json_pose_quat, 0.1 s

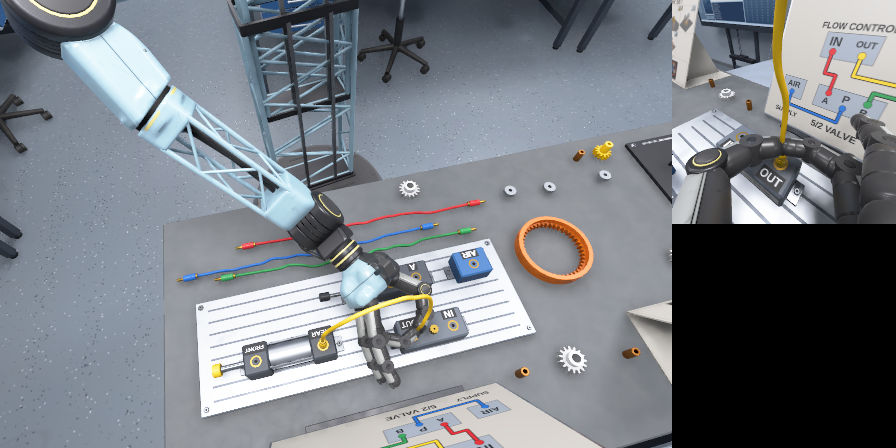R 791 -79 87, 86 38 -34, 40 -91 1, 0, tips 0 -13 157, 30 95 176, 0 5 158, -30 94 176. Base. Camera 906 -273 781, -48 18 -86, 37 93 -2
{"arm": {"position": [0.791, -0.079, 0.087], "rotation": [0.115, -0.802, -0.172, -0.561], "gripper": 0.000, "thumb": [0.000, -0.013, 0.157], "index": [0.030, 0.095, 0.176], "middle": [0.000, 0.005, 0.158], "ring": [-0.030, 0.094, 0.176]}, "base": [0.000, 0.000, 0.000]}

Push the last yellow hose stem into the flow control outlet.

{"arm": {"position": [0.790, -0.079, 0.074], "rotation": [0.117, -0.803, -0.170, -0.559], "thumb": [0.000, 0.005, 0.145], "middle": [0.000, -0.022, 0.138]}}
